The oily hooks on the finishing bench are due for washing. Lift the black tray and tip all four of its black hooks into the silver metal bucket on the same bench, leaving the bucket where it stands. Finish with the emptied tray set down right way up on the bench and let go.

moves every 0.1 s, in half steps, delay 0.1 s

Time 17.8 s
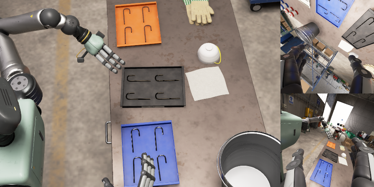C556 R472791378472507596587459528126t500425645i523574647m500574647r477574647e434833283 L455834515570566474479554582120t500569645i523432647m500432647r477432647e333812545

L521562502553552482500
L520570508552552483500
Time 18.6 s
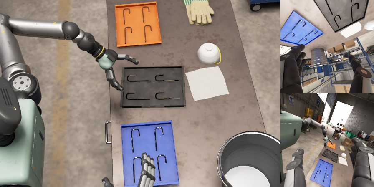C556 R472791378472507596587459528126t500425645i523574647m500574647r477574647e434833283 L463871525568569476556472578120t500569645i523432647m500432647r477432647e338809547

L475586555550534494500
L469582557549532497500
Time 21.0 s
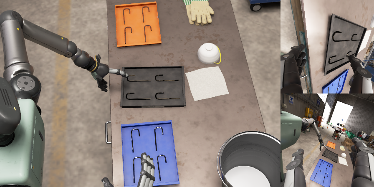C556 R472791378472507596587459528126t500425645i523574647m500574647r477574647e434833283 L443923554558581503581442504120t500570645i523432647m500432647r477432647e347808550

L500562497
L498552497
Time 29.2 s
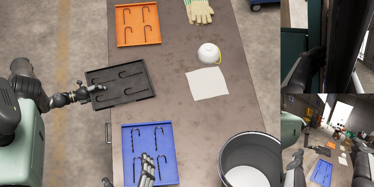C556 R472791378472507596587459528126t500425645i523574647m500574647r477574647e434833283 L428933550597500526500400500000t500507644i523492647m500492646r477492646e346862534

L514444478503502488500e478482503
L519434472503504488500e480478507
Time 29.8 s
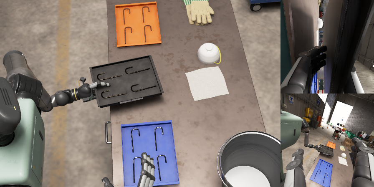C556 R472791378472507596587459528126t500425645i523574647m500574647r477574647e434833283 L436914542597490522491400498000t500507644i523491647m500492646r477492647e339854537

L552424436501512494500e504474517
L554428434501514494500
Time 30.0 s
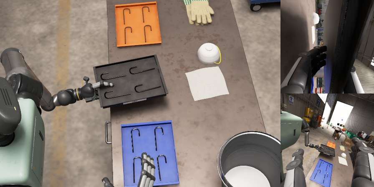C556 R472791378472507596587459528126t500425645i523574647m500574647r477574647e434833283 L441905536598489518489401498000t500507644i523491647m500492646r477492647e338850538

L557430435502514496500
L557428435500514497500
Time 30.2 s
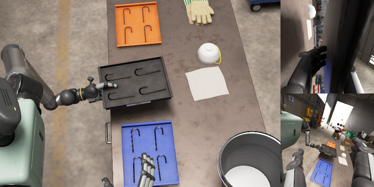C556 R472791378472507596587459528126t500425645i523574647m500574647r477574647e434833283 L447898529598488514488401498000t500507644i523491647m500492646r477492647e340847541

L554430434500514497500
L554430434500514497500
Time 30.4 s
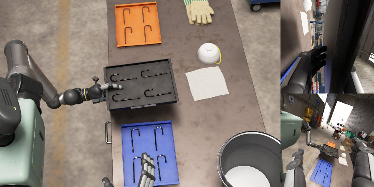C556 R472791378472507596587459528126t500425645i523574647m500574647r477574647e434833283 L452893523599488510488401499000t500507644i523491647m500492646r477492647e344844544

L554432434500514497500
L556432433500514497500
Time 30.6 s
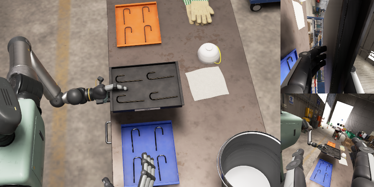C556 R472791378472507596587459528126t500425645i523574647m500574647r477574647e434834283 L460884515599488504488401500000t500507644i523491647m500492646r477492647e348841546

L557432435500514497500
L557432435500514497500
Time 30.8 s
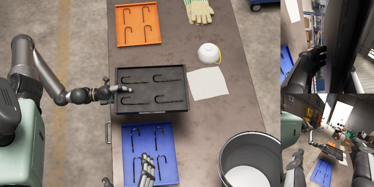C556 R472791378472507596587459528126t500425645i523574647m500574647r477574647e434834283 L467877507599488499488401501000t500507644i523491647m500492646r477492647e352841547

L557434432500514497500
L559438431502514499500
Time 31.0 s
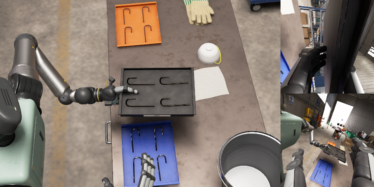C556 R472791378472507596587459528126t500425645i523574647m500574647r477574647e434834283 L473870500599488494488401501000t500507644i523491647m500492646r477492647e355841548

L560444430502514499500
L564452427501514502500i500520490r500520490
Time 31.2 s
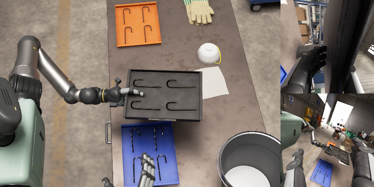C556 R472791378472507596587459528126t500425645i523574647m500574647r477574647e434834283 L480863493599488489488401501000t500507644i523491647m500492646r477492647e358844547

L565462426500516503500
L569468424501516504500
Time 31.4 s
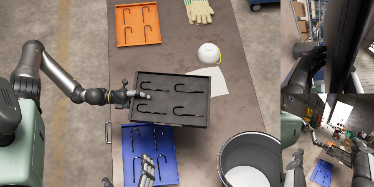C556 R472791378472507596587459528126t500425645i523574647m500574647r477574647e434834283 L487858485598489484490401501000t500507644i523491647m500492646r477492647e362850545

L570478423502516506500
L571480420502516506500
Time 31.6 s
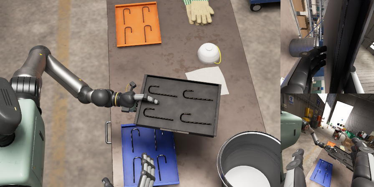C556 R472791378472507596587459528126t500425645i523574647m500574647r477574647e434833283 L495855476597492478492400502000t500507644i523491647m500492646r477492647e368857543

L571482420501516504500
L571484420501516504500
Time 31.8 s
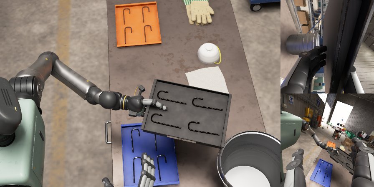C556 R472791378472507596587459528126t500425645i523574647m500574647r477574647e434833283 L503853467596495472495400501000t500507644i523491647m500492646r477492647e377863539

L569486421500516507500
L569484424500516507500
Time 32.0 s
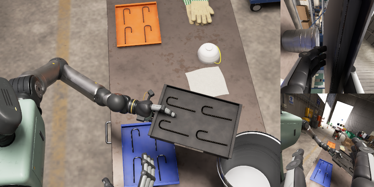C556 R472791378472507596587459528126t500425645i523574647m500574647r477574647e434834283 L511852459594497467497400501000t500507644i523491647m500492646r477492647e387868534

L565484426500514507500
L557486435501512504500
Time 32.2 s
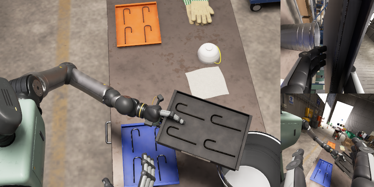C556 R472791378472507596587459528126t500425645i523574647m500574647r477574647e434834283 L519851450592500462500400500000t500507644i523491647m500492646r477492647e397870529

L546488445501510504500
L537490456500510503500
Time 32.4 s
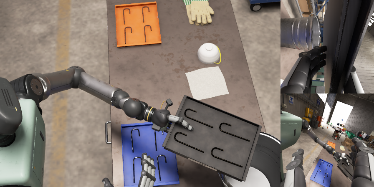C556 R472791377472507596587459528126t500425645i523574647m500574647r477574647e434834283 L526850443590502458502400499000t500507644i523491647m500492646r477492647e406871524

L528492467498508501500
L514496482
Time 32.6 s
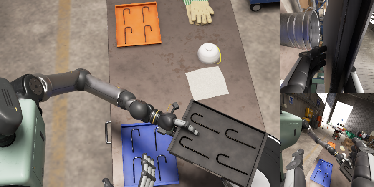C556 R472791377472507596587459528126t500425645i523574647m500574647r477574647e434834283 L530849437589504454504400499000t500507644i523491647m500492646r477492647e412870521

hold
hold
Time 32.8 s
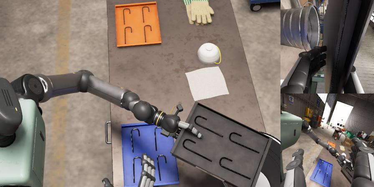C556 R472791377472507596587459528126t500425645i523574647m500574647r477574647e434834283 L532849435588505453505400499000t500507644i523491647m500492646r477492647e415870519

hold
hold
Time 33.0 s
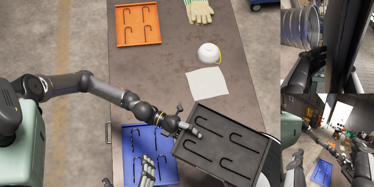C556 R472791377472507596587459528126t500425645i523574647m500574647r477574647e434834283 L532849435588505453505400499000t500507644i523491647m500492646r477492647e415870519

hold
L498496504
hold
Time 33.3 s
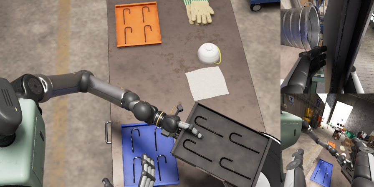C556 R472791377472507596587459528126t500425645i523574647m500574647r477574647e434834283 L532849435588505453505400499000t500507644i523491647m500492646r477492647e415870519

L497496502498500497500
hold
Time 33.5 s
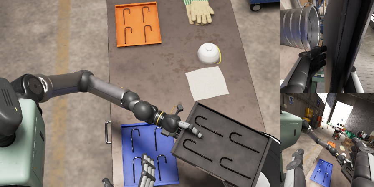C556 R472791377472507596587459528126t500425645i523574647m500574647r477574647e434834283 L532849435588505453505400499000t500507644i523491647m500492646r477492647e415870519

hold
L499486498499500506500
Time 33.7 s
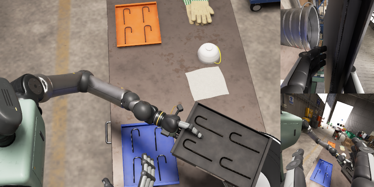C556 R472791377472507596587459528126t500425645i523574647m500574647r477574647e434834283 L532849435588504453505400499000t500507644i523491647m500492646r477492647e415870519

L502474496500500514500
L507460493501498519500
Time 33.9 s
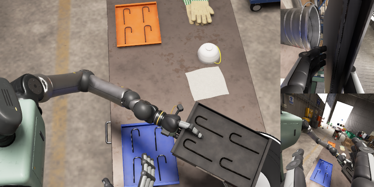C556 R472791377472507596587459528126t500425645i523574647m500574647r477574647e434834283 L533847435588508453509400499000t500507644i523491647m500492646r477492647e416869519

L509458491502498523500
L511454492501496526500
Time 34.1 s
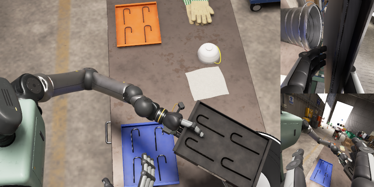C556 R472791377472507596587459528126t500425645i523574647m500574647r477574647e434834283 L534844434587516453517401499000t500507644i523491647m500492646r477492647e420866519

L515452490501496526500
L520454486499496526500
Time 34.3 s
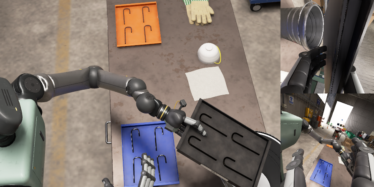C556 R472791377472507596587459528126t500425645i523574647m500574647r477574647e434834283 L536840433586525455527404498000t500507644i523491647m500492646r477492647e427860517

L523454484497494527500
L523456484495492528500
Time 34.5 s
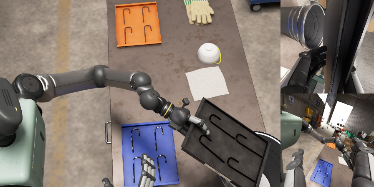C556 R472791377472507596587459528126t500425645i523574647m500574647r477574647e434834283 L538835431583534456537407499000t500507644i523491647m500492646r477492647e435854513

L523458481491492526500
L525458477487488527500
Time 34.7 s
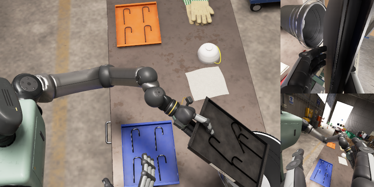C556 R472791377472507596587459528126t500425645i523574647m500574647r477574647e434834283 L541831429580542457547412502000t500507644i523491647m500492646r477492647e443846508

L529458475484484526500
L529460475480482524500
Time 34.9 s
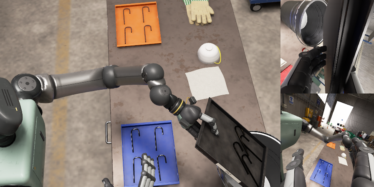C556 R472791377472507596587459528126t500425645i523574647m500574647r477574647e434834283 L545828426577548459556418509000t500507644i523491647m500492646r477492647e449839502

L525466477476482522500
L523470481475482520500
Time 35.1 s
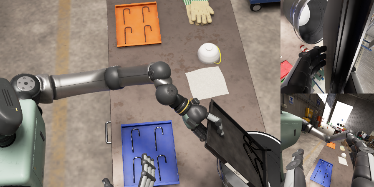C556 R472791377472507596587459528126t500425645i523574647m500574647r477574647e434834283 L549824423575553460563425519000t500507644i523491647m500492646r477492647e454833495

L521472488476480517500
L518474494473480514500
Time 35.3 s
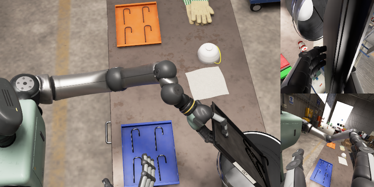C556 R472791377472507596587459528126t500425645i523574647m500574647r477574647e434834283 L552822421573556460568433530000t500507644i523491647m500492646r477492647e456828490

L518476497472480513500
L516482498474478511500
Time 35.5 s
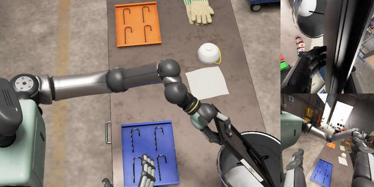C556 R472791377472507596587459528126t500425645i523574647m500574647r477574647e434834283 L554819420573556460569441542000t500507644i523491647m500492646r477492647e458825486

L515480497472478513500
L512484499471480511500
